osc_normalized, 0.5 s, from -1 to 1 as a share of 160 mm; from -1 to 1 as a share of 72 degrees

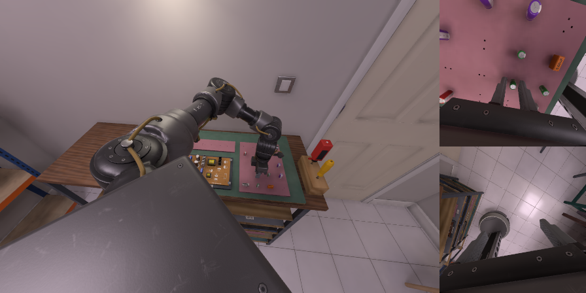R 451 -444 385, 0 0 -100, 0 -100 0, 110. L 506 297 37, 0 0 -100, -67 -74 0, 25. Base. Head 54 47. Camera 98 65 689, 40 56 -73, 81 -59 0

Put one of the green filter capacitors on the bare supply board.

[0.000, 0.000, 0.000, 0.000, 0.000, 0.000, -1.00, 0.001, 0.000, 0.003, 0.000, 0.000, 0.000, 1.00, 0.000, 0.000, 0.000, 0.000, 0.000]
